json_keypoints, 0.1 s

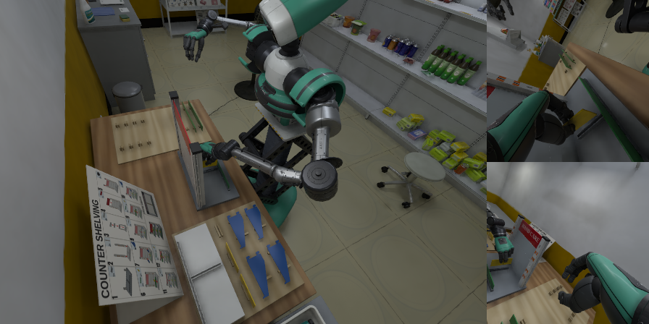R 304 -353 1094, 34 39 -85, 75 43 50, 24, tips 15 28 124, 23 66 125, 6 66 125, -10 40 66, -21 39 60. L 399 51 829, 33 -11 -94, 5 99 -10, 0, tips 15 -39 124, 24 -51 125, 6 -52 124, -10 -42 56, -22 -41 51. Base. Camera 602 677 1582, -35 -56 -75, -89 44 9
{"right": {"points": [263.1, -400.4, 1196.9, 287.1, -362.6, 1083.5, 320.0, -343.7, 1105.2], "thumb": [14.7, 27.5, 124.5], "index": [23.4, 66.1, 125.2], "middle": [5.8, 66.4, 125.3], "ring": [-9.7, 40.3, 65.9], "little": [-21.4, 39.0, 59.5]}, "left": {"points": [358.5, 64.4, 941.6, 399.1, 60.8, 828.3, 398.1, 41.0, 830.3], "thumb": [14.9, -38.7, 123.9], "index": [24.3, -50.9, 125.2], "middle": [6.0, -52.3, 124.4], "ring": [-10.5, -42.0, 56.2], "little": [-21.9, -41.4, 51.1]}, "base": [0.0, 0.0, 0.000]}

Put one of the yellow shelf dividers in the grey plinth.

{"right": {"points": [263.1, -400.5, 1197.0, 287.2, -362.6, 1083.6, 320.0, -343.7, 1105.3], "little": [-21.0, 39.1, 59.1]}, "left": {"points": [358.2, 64.4, 932.1, 399.1, 60.8, 818.9, 398.0, 40.9, 820.9], "thumb": [17.0, -55.5, 117.5], "index": [21.8, -42.4, 121.6], "middle": [5.4, -46.1, 120.9], "ring": [-10.2, -41.9, 56.2], "little": [-21.4, -41.4, 51.0]}}
